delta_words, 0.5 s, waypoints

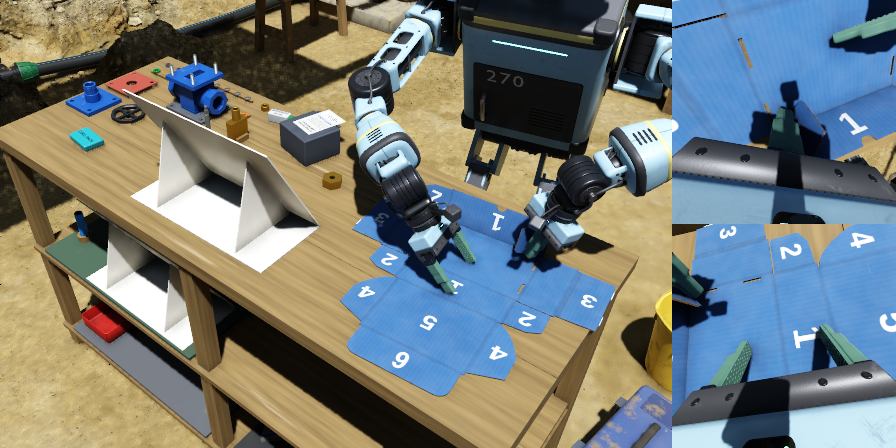R 255 906 962, 55 76 -34, -53 0 -85, 95. L 410 890 1008, -22 96 15, -43 -23 87, 0. Base. Camera 924, 0 63 78, 100 -1 0

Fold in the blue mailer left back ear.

R right 2 down 14 away 2 tipaway 1 ccw 1 tipleft 1 open 1 L right 25 up 13 near 90 tipnear 3 ccw 15 tipright 10 B500500500
